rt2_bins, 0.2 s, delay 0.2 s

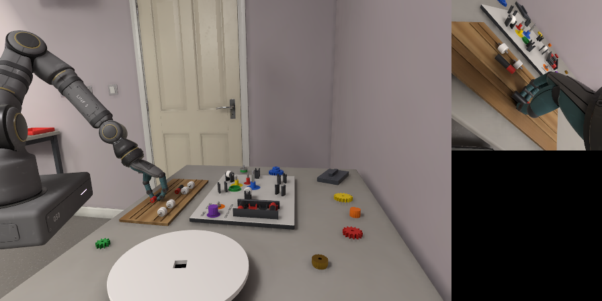R 369 124 20, 0 0 -100, 93 -36 0, 10, tips 13 28 104, 20 51 105, 6 51 105. Base. Camera 502 -658 319, 10 97 -22, 99 -11 -5

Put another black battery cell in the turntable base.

0 149 117 149 128 128 128 255 129 130 128 128 127 128 127 127 128 128 128 128
